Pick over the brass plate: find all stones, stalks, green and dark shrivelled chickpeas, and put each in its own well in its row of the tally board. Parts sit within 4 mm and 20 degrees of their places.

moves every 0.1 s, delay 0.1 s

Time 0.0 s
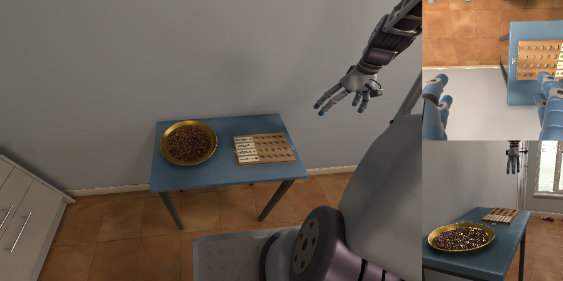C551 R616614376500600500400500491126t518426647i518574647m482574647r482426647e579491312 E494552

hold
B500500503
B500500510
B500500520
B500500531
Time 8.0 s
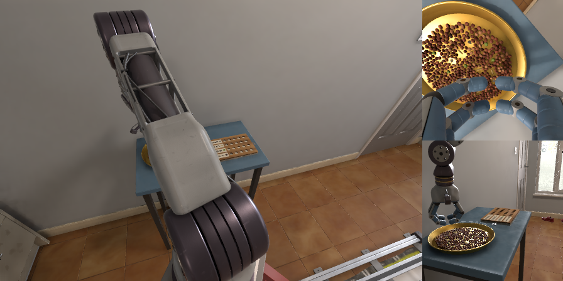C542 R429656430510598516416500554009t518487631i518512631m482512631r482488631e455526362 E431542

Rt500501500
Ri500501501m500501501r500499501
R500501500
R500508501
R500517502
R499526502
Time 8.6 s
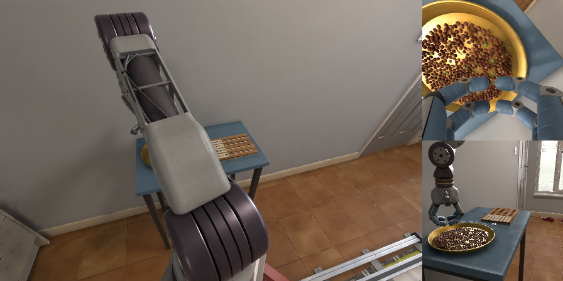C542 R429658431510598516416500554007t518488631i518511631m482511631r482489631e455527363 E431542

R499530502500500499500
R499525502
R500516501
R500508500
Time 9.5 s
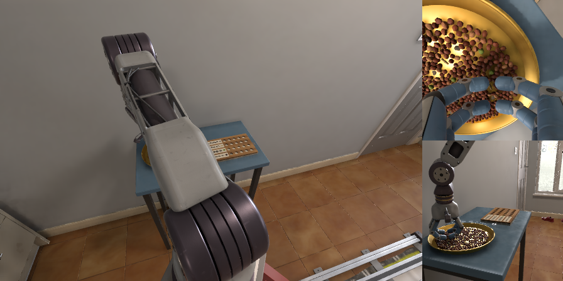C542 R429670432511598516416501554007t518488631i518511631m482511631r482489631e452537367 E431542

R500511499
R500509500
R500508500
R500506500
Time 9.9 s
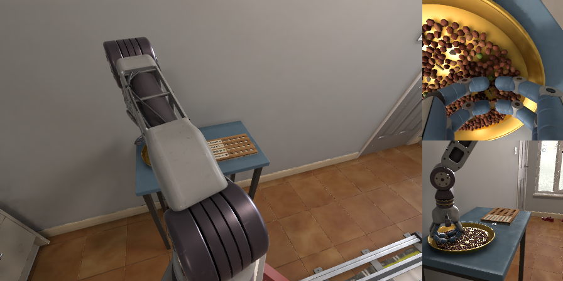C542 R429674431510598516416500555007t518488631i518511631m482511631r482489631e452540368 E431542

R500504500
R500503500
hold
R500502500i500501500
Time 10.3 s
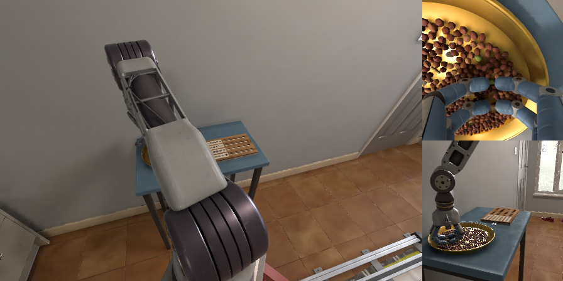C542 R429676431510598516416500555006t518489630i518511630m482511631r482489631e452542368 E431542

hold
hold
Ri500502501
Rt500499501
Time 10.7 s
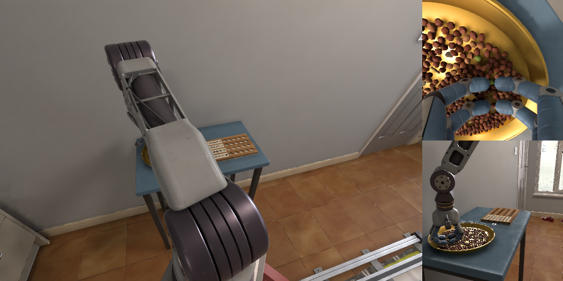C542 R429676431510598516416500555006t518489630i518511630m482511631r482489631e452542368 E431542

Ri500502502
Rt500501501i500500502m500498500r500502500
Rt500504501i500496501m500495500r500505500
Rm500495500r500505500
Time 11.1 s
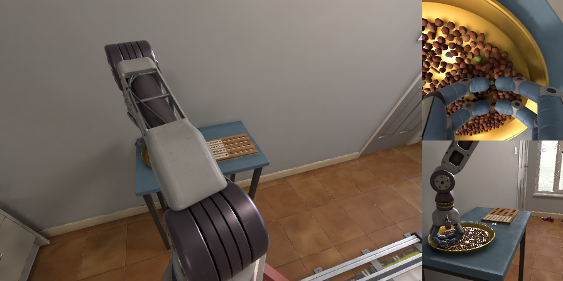C542 R429676431510598516416500555007t518489630i518511630m482511631r482489631e452542368 E431542

Rt500499500i500501500m500495500r500505500
Ri500501500m500495500r500505500
Rm500494500r500506500
Rm500494499r500506499
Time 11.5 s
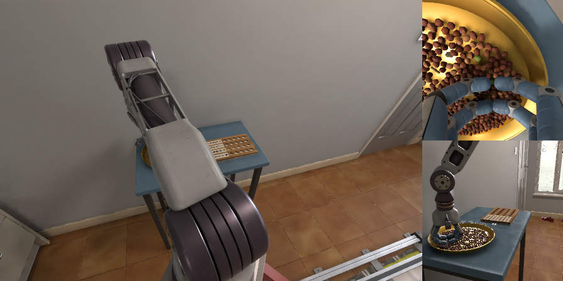C542 R429676431510598516416500555004t518490630i518510630m482507632r482493632e452542368 E431542

Rt500502500i500498499m500496497r500504497
Rt500504499i500494498m500493494r500507494
hold
hold
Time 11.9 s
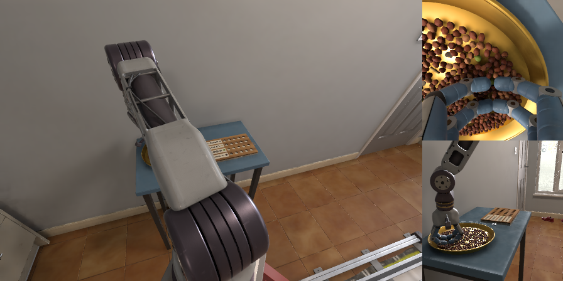C542 R429676431510598516416500555003t518491630i518510630m482506632r482494632e452542368 E431542

hold
R500498499
R501495499
R501492500
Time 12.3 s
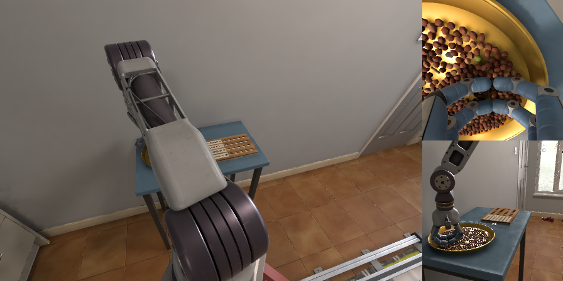C542 R429676431510598516416500555002t518491630i518509630m482506631r482494631e452541368 E431542

R500489500
R500488500
R500488500
R500492501
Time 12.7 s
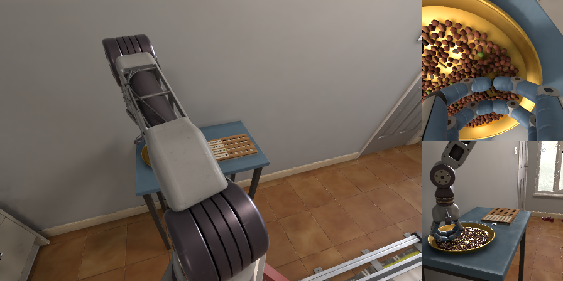C542 R429672431510598516416500555002t518491630i518509630m482506631r482494631e452538367 E431542

hold
hold
hold
R507498500
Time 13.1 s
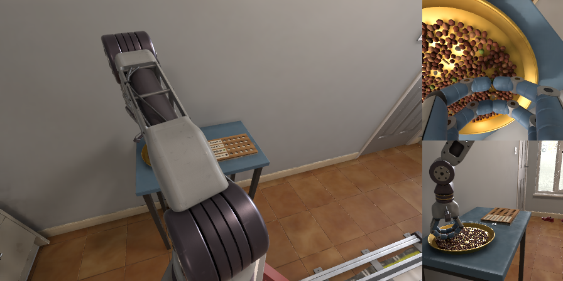C542 R429670431510598516416500555002t518491630i518509630m482506631r482494631e452537367 E431542

R516496500
R527494500
R535494500
R544495500
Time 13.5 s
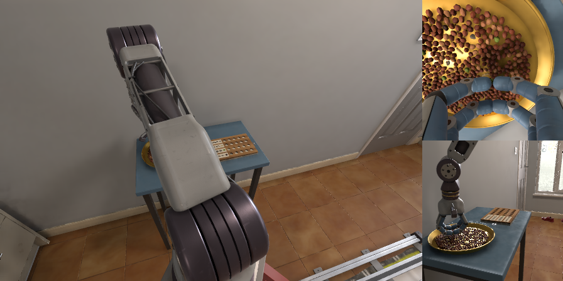C542 R438668431510598516416500555002t518491630i518509630m482506631r482494631e456533367 E431542

R547496500
R549497500
R549497500500499500500
R550498500
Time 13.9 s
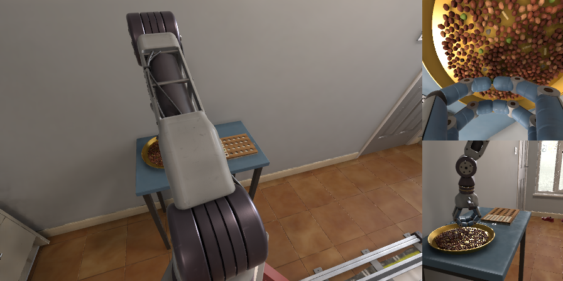C542 R458666431510598516416499555002t518491630i518509630m482506631r482494631e468527369 E431542

R550498500
R549498500
R549499500
R550499500
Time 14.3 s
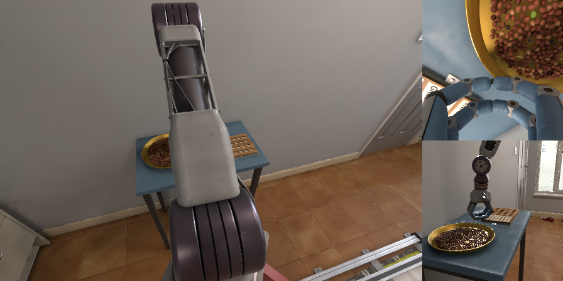C542 R480665431510598516416499554002t518491630i518509630m482506631r482494631e482523371 E431542

R550500501
R549500500500500499500
R549501500
R549501500
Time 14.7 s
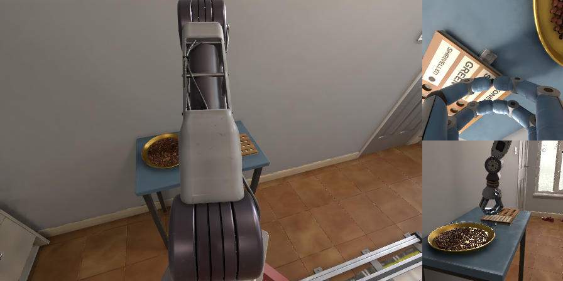C542 R502665431510598516416500554002t518491630i518509630m482506631r482494631e495522372 E431542

R549503500
R543503500
R535504500
R525504500
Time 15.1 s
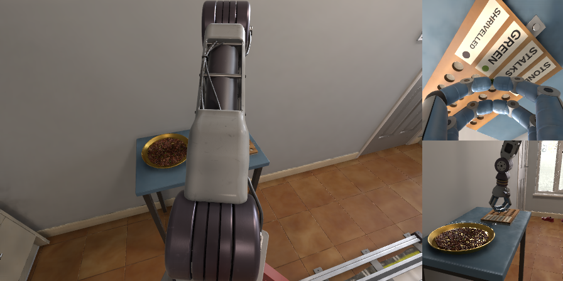C542 R520666431510598516416500554002t518491630i518509630m482506631r482494631e509523373 E431542

R516504501
R508503501
R502501500
hold
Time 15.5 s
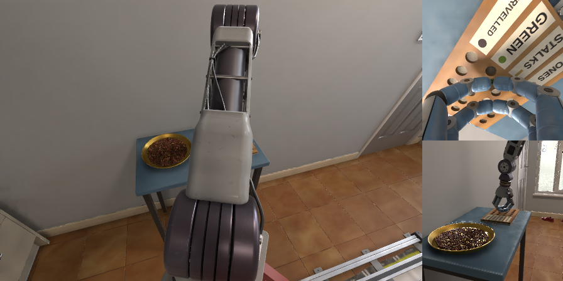C542 R528668431510598516416500554002t518491630i518509630m482506631r482494631e514524373 E431542

hold
R500506499
R500511499
R500511499
R500507499
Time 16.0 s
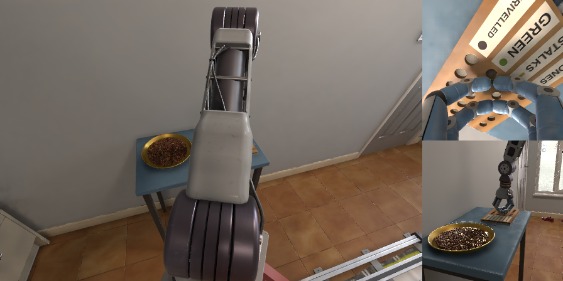C542 R528670430510598516416500554002t518491630i518509630m482506631r482494631e514526374 E431542

R500504499
R500503500
hold
hold
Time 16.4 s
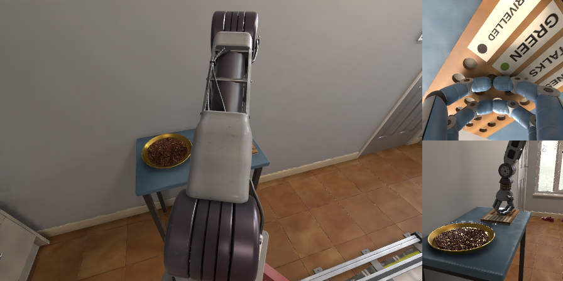C542 R528672430510598516416500554002t518491630i518509630m482506631r482494631e514528375 E431542

hold
Rt500502499i500497498m500496498r500504498
Rt500501500i500499500m500499500r500501500
Rt500499500i500501500m500501500r500499500
hold
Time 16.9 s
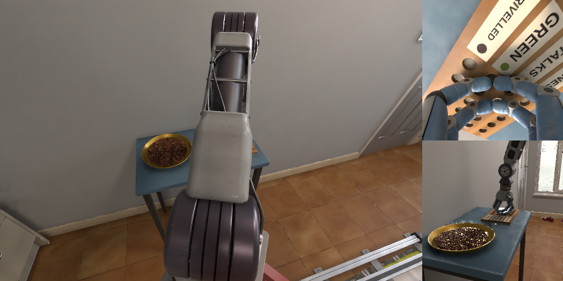C542 R528673430510598516416500554002t518491631i518509631m482506632r482494632e514528375 E431542

Rt500498500i500502500m500501500r500499500
Rt500497500i500503500m500505499r500495499
Rt500498500i500502500
hold
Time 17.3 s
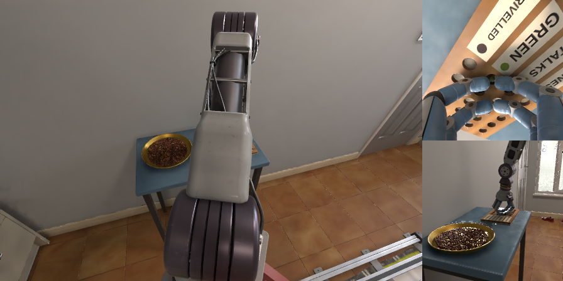C542 R528673430510598516416500554007t518488631i518511631m482509631r482491631e514528375 E431542

Rm500501500r500499500
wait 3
R495496501500501500500t500501500i500499500
R489492502501503500500
R479490504501504499500
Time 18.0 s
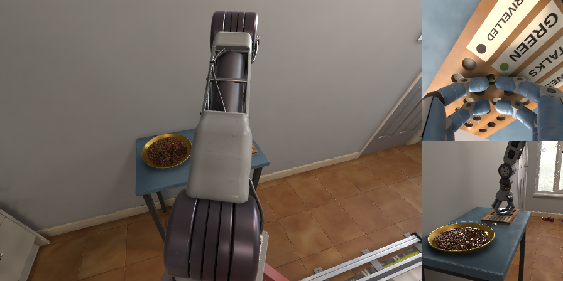C542 R527672430510598516416500555008t518488631i518512631m482511631r482489631e514527375 E431542

R470490506501505499500
R461491508501506499500
R455493509501506499500
R452495510501506499500
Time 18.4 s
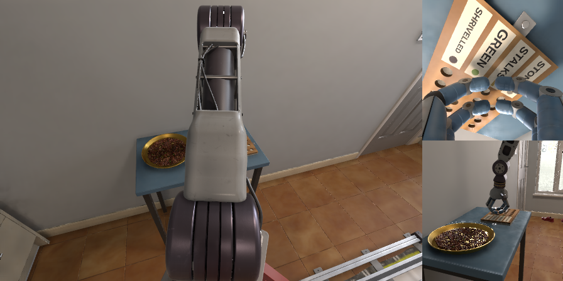C542 R515668433513598517421500561006t518489631i518511631m482511631r482489631e504525374 E431542

R452496510501506500500
R451497510501506500500
R451498510501506499500
R451499510501506499500
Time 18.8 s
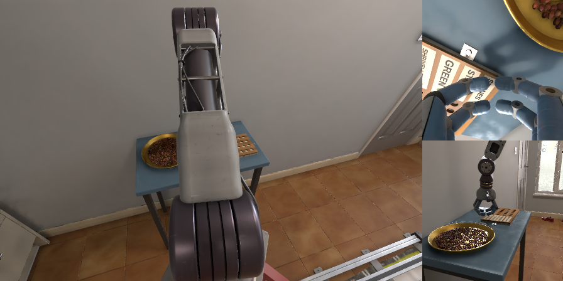C542 R493666437516597517427500568006t518489631i518511631m482511631r482489631e490526374 E431542

R452499510501505499500
R452501510501505500500
R451502510501506500500
R451503509501506499500
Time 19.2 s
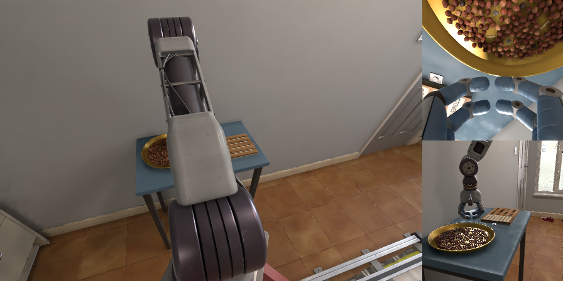C542 R472666442519597517433500574006t518489631i518511631m482511631r482489631e476531374 E431542

R452503509502506499500
R458505509501505499500
R464506508501503500500
R474506506501502500500
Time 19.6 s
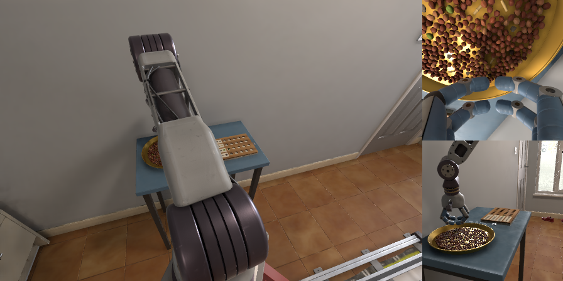C542 R452667446522596516440500580006t518489631i518511631m482511631r482489631e463540373 E431542

R483506503
R492505502
R497501501
hold
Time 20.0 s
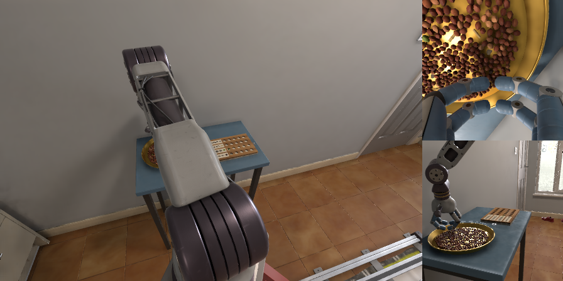C542 R444670448523596517441500581006t518489631i518511631m482511631r482489631e458546373 E431542

hold
R500502499503500496500
R500504498506501492500
R499505498506500491500
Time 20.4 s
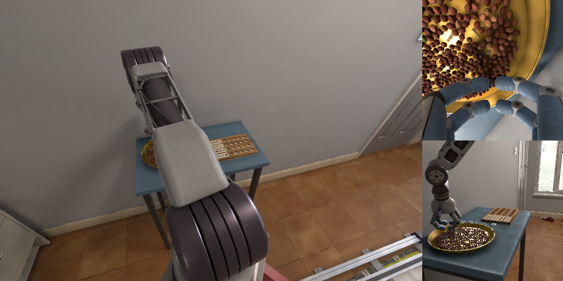C542 R443670448526595519441500581006t518489631i518511631m482511631r482489631e457546373 E431542

R500505499505500493500
R500506499505500494500
R500506499504500494500
R500506500
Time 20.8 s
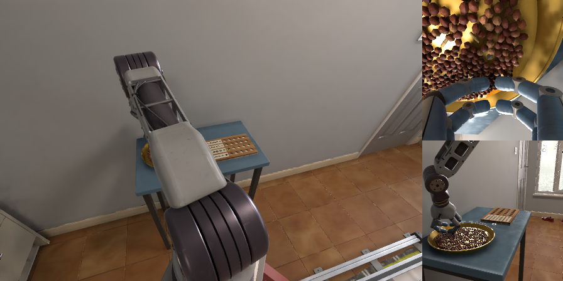C542 R444672447535590526441500581006t518489631i518511631m482511631r482489631e453549371 E431542

R500506500501500499500
R500504500
R499503499
hold
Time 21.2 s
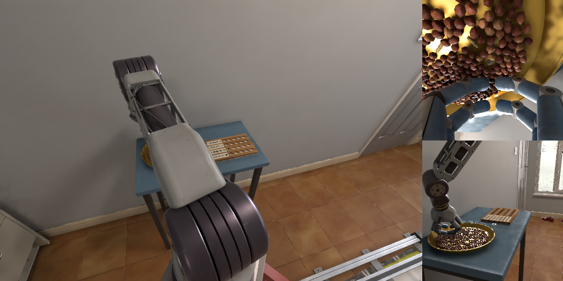C542 R444674447538588527441500581006t518489630i518511631m482511631r482489631e452552371 E431542

R500501500
hold
hold
hold
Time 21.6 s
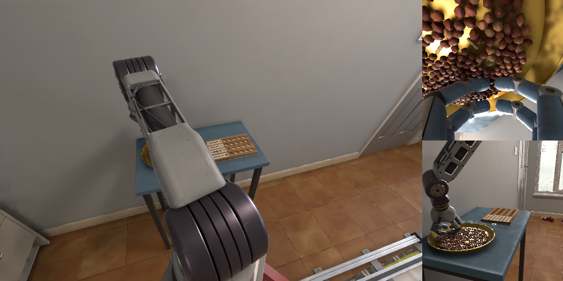C542 R444675447538588527441500581006t518489630i518511630m482511631r482489631e451552371 E431542

hold
Rt500500501
hold
Rt500503501i500497501m500496500r500504500
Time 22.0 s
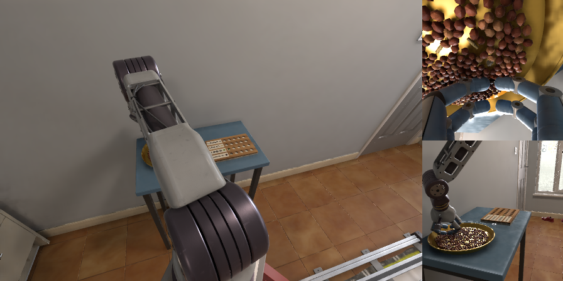C542 R444675447538588527441500581005t518489630i518511630m482511631r482489631e451552371 E431542

Rt500505500i500495500m500495500r500505500
Ri500495500m500495500r500505500
Rt500499500i500499500m500495500r500505500
Rm500494499r500506499
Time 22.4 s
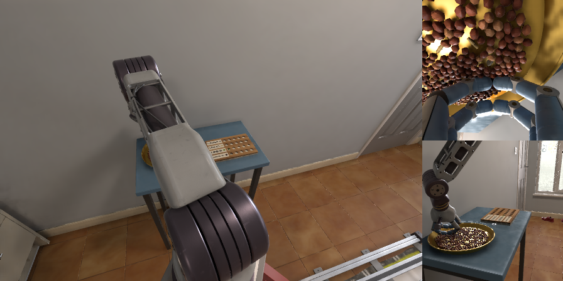C542 R444674447538588527441500581001t518492631i518509631m482507631r482493631e452552371 E431542

Rm500494499r500506499
Rt500501499i500498499m500498498r500502498
Rt500503499i500495498m500495496r500505496
Rt500505498i500493497m500493495r500508495
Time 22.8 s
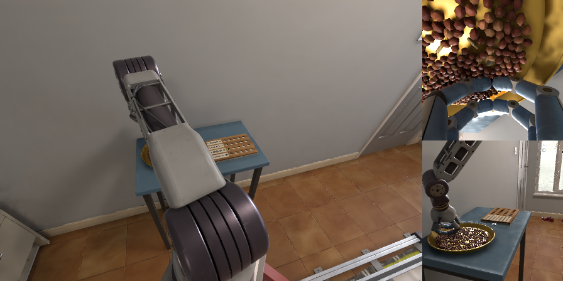C542 R444675447538588527441500581001t518491630i518508631m482506632r482494632e452552371 E431542

hold
Ri500493496r500507496
hold
hold
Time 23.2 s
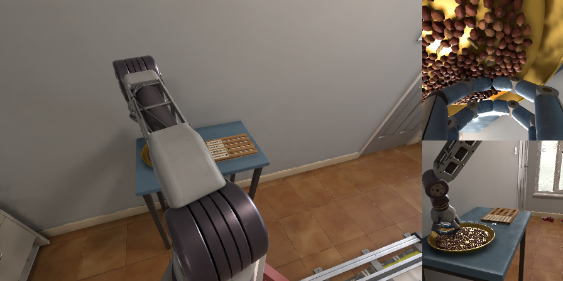C542 R444675447538588527441500581001t518492631i518508631m482506631r482495631e452552371 E431542

R501499500499500502500
R501496500497500505500
R501492501495500506500
R500491501494500507500
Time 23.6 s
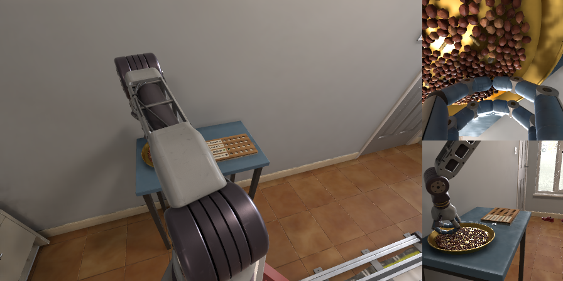C542 R444673447533591525441500581001t518492631i518508631m482506631r482495631e453550372 E431542

R500490501494500508500
R500490501494500508500
R501494500496500506500
R501498500
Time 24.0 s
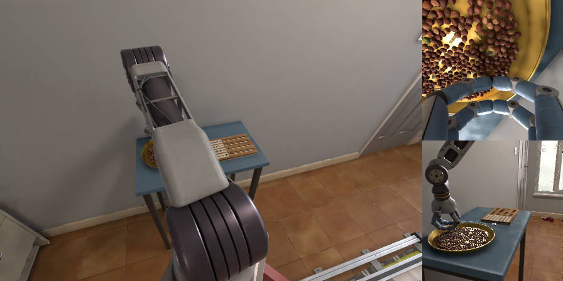C542 R444669447523596517441500581001t518492631i518508631m482506631r482495631e458546373 E431542

hold
hold
R508497498
R517495495
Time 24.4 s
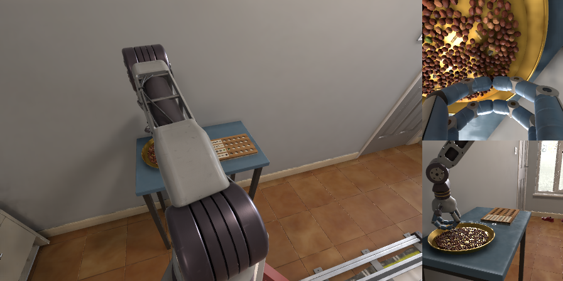C542 R444669447522596516441500581001t518492631i518508631m482506631r482495631e459545373 E431542

R529494491499500501500
R538495488
R545494487
R549496485499500501500
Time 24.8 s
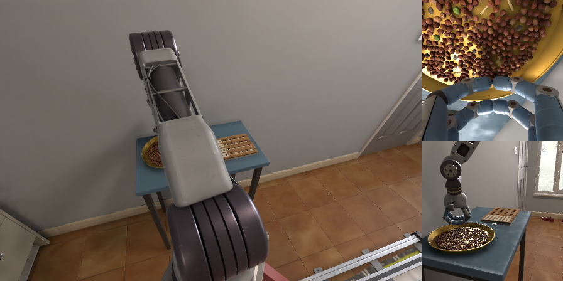C542 R458667443521596516441499581001t518492631i518508631m482506631r482495631e465537373 E431542

R552497484
R553498484499500501500
R552499484
R552500485498500501500
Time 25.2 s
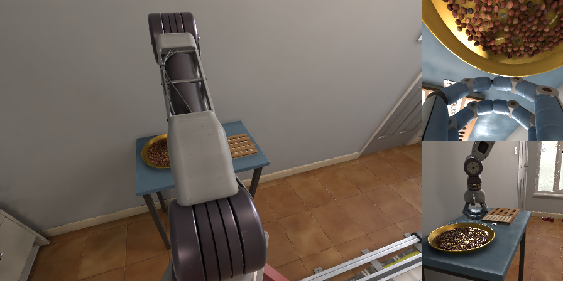C542 R481665436519597515441499581001t518492631i518508631m482506631r482495631e478528373 E431542

R552501485
R553502484
R552503484499500500500
R552504485499500501500
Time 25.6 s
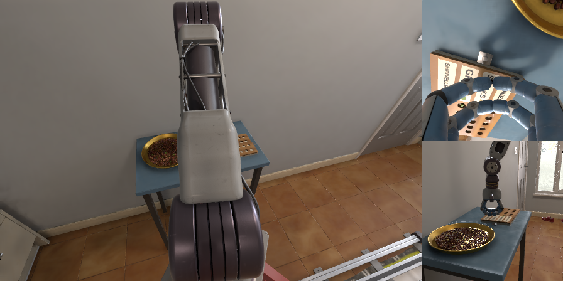C542 R503666429518597513441500581001t518492631i518508631m482506631r482495631e493523373 E431542

R550506485499500501500
R547508486
R539510488499500500500
R529510491
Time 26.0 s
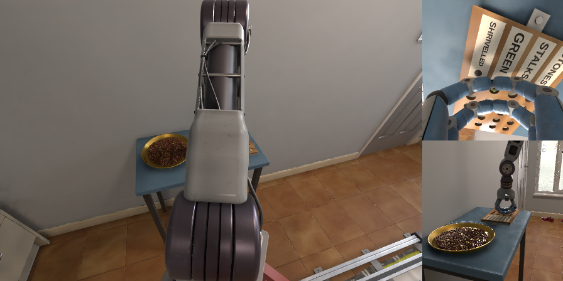C542 R525669422516598512441500581001t518492631i518508631m482506631r482495631e508522372 E431542

R517508495
R508506498
R503504500
R501501500
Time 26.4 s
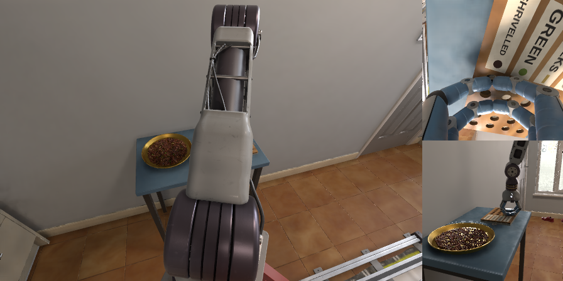C542 R531672420516598512441500581001t518492631i518508631m482506631r482495631e514525373 E431542

hold
R500500500500500501500
hold
R500500500
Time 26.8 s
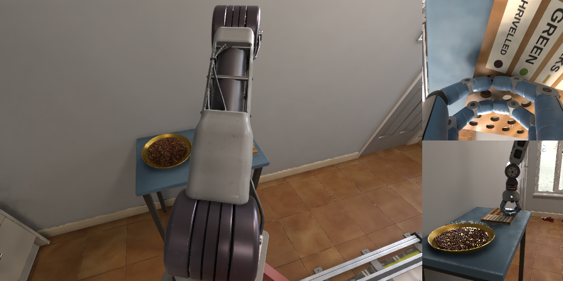C542 R531672420516598512441500581001t518492631i518508631m482506631r482495631e515525373 E431542

Rt500503498i500495497m500494497r500505497
Rt500501499i500498499m500498499r500502499
Rt500499500i500501500m500501500r500499500
hold
Rt500499500i500502500m500501500r500499500
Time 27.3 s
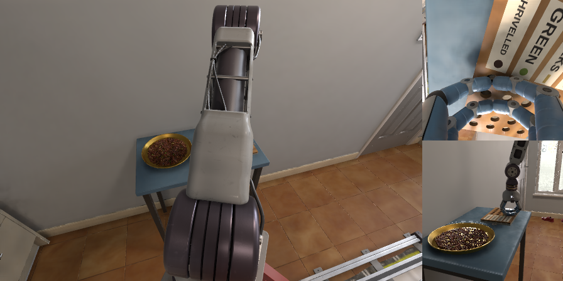C542 R531672420516598512441500581001t518491631i518508631m482507631r482494632e515525373 E431542

Rt500497500i500503500m500504499r500496499
Rt500498500r500496499
hold
hold
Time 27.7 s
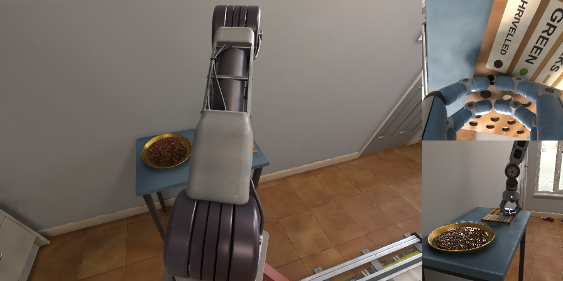C542 R531672420516598512441500581006t518489631i518511631m482510631r482491631e515525373 E431542

hold
R495497501t500505500i500496500m500496500r500504500
R489493503499501500500t500506500i500494500m500495500r500505500
R479491505499501501500m500495500r500505500
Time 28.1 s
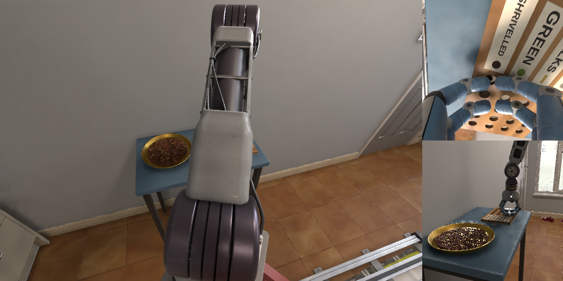C542 R530672420516598512441500581006t518490631i518511631m482511631r482490631e514524373 E431542

R470491507499501502500t500500499i500499499m500499499r500501499
R462492510499501502500t500504496i500493495m500493496r500507496
R456493511498501502500t500503498i500496497m500496498r500504498
R453495511t500508495i500488493m500489493r500511493
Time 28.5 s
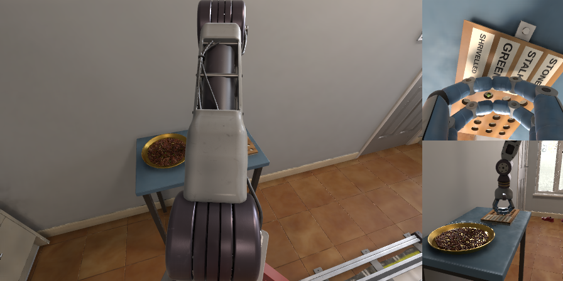C542 R518668423514599510442500582000t518493630i518507630m482507630r482493630e506522373 E431542

R453497511499501502500t500504498i500493497m500494497r500506497
R452498511499501502500t500501500i500497499m500498499r500502499
R452498512499501502500i500498499
R453499512499501502500t500501499
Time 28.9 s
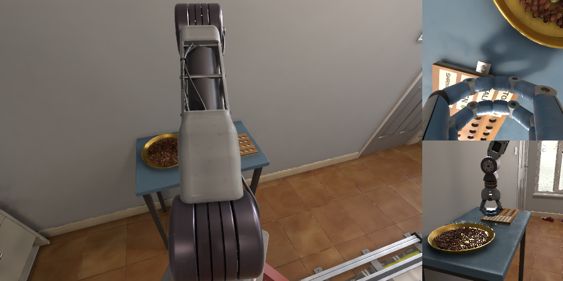C542 R497666428512599508444500583000t518494630i518506630m482506630r482494630e493524373 E431542

R454500511499501502500t500501499m500498499r500502499
R453501511499501502500
R452502512499501502500t500501499
R453503512499501502500
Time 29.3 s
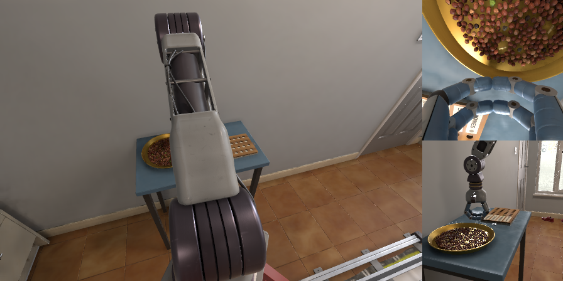C542 R474666434509599506445500584000t518493630i518506630m482506630r482494630e482528374 E431542

R453503512499501502500
R453503511499501503500i500498499
R454504511499501503500
R459505510
